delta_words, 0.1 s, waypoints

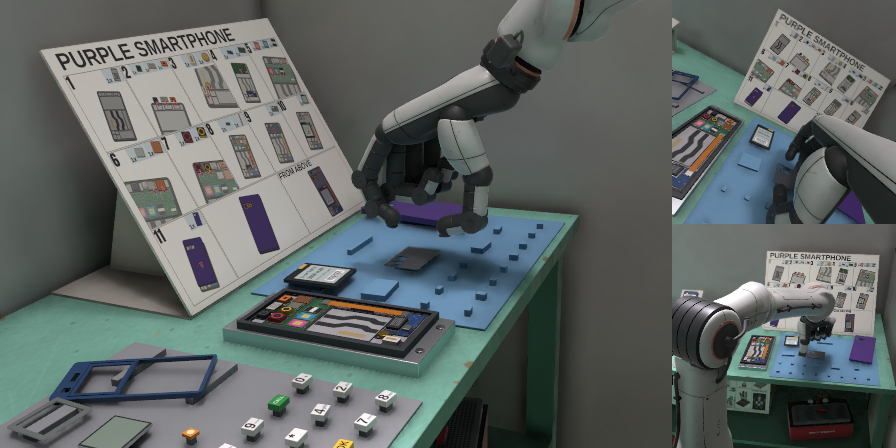R 77 284 851, -10 99 -8, -83 -3 56, 27, tips 23 33 155, 23 101 156, 8 61 105, -14 57 94, -30 55 85. Base. Camera 1098, -2 30 95, 100 5 0

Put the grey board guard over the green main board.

R left 1 down 3 away 19 tipaway 2 tipleft 1 open 1t500500500i499500500m500500500r500500500l501500499 B500500500
